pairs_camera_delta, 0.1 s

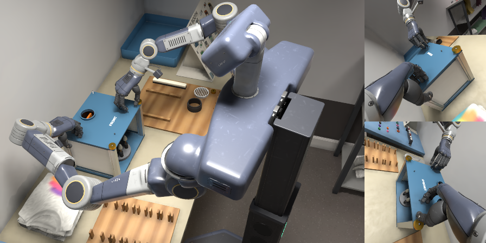R -205 -65 1506, 0 70 72, -81 42 -40, 30, tips 20 24 124, 23 67 124, 7 72 125, -10 40 66, -21 39 60. L -390 66 1394, 11 54 84, -53 74 -41, 34, tips 15 -22 124, 21 -71 126, 4 -72 125, -12 -72 121, -27 -73 109. Base. Camera 2055, 0 -69 -72

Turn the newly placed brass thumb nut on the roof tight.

R: position x=-7 y=-8 z=+12 rotation rx=+0.1 ry=+0.0 rz=+0.0 grip=+4 thumb thumb_x=-7 thumb_y=+0 thumb_z=+0 index index_x=+1 index_y=+8 index_z=+1 middle middle_x=+0 middle_y=+0 middle_z=+0 ring ring_x=+0 ring_y=+0 ring_z=+0 little little_x=+0 little_y=+0 little_z=+0 | L: position x=+0 y=+6 z=+5 rotation rx=-1.0 ry=+0.1 rz=+0.1 grip=+1 thumb thumb_x=+0 thumb_y=+0 thumb_z=+0 index index_x=+0 index_y=+0 index_z=-1 middle middle_x=+0 middle_y=-2 middle_z=+1 ring ring_x=+0 ring_y=+0 ring_z=+0 little little_x=+0 little_y=+0 little_z=+0 | base forward=+0 left=+0 turn_left=+0.0
